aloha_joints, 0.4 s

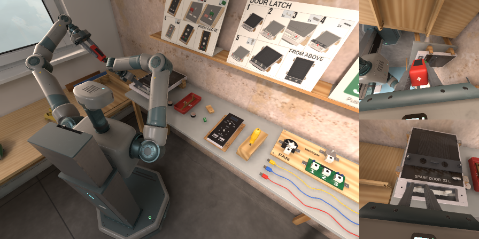R joints 131 -6 -102 94 -82 89 115, 567 113 953, 54 -21 -82, -36 -93 1, 34. L joints 141 52 -121 59 -24 106 -71, 567 396 1134, -1 -70 -71, 100 -2 0, 42. Torso joints 445. Base. Camera -307 -513 1654, 65 23 -72, 33 -94 0
[2.458, 0.911, -2.106, 1.035, -0.412, 1.844, -1.239, 0.33, 2.284, -0.099, -1.777, 1.634, -1.427, 1.556, 2.006, 0.27, 0.445, 0.000, 0.000, 0.000]

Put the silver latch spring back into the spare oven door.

[2.459, 0.911, -2.105, 1.034, -0.410, 1.846, -1.238, 0.25, 2.316, -0.085, -1.746, 1.596, -1.400, 1.585, 1.942, 0.33, 0.446, 0.000, 0.000, 0.000]
